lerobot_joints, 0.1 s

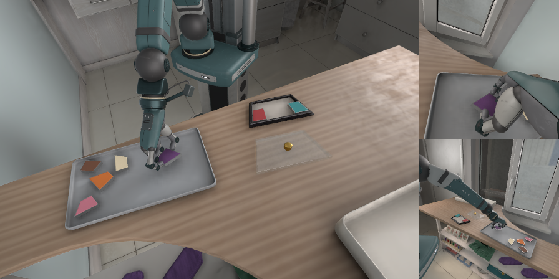R joints -27 18 112 11 22, 550 278 34, -4 23 -97, 99 17 0, 25, tips 16 19 107, 16 75 108, 6 44 67. Torso joints 491. Base. Camera 735 601 530, -46 -42 -78, -58 81 -9
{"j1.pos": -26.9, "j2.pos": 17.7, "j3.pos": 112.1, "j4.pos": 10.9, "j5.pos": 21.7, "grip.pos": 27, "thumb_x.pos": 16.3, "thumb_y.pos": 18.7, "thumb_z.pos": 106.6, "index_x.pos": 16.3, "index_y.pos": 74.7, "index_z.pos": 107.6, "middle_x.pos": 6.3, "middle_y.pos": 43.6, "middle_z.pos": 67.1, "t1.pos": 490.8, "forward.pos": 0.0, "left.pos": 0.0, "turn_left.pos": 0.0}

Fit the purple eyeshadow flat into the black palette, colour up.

{"j1.pos": -31.2, "j2.pos": 12.0, "j3.pos": 116.1, "j4.pos": 12.6, "j5.pos": 21.5, "grip.pos": 11, "thumb_x.pos": 16.2, "thumb_y.pos": 21.0, "thumb_z.pos": 105.7, "index_x.pos": 16.2, "index_y.pos": 70.9, "index_z.pos": 106.7, "middle_x.pos": 6.3, "middle_y.pos": 43.6, "middle_z.pos": 67.0, "t1.pos": 490.8, "forward.pos": 0.1, "left.pos": 0.0, "turn_left.pos": 0.0}
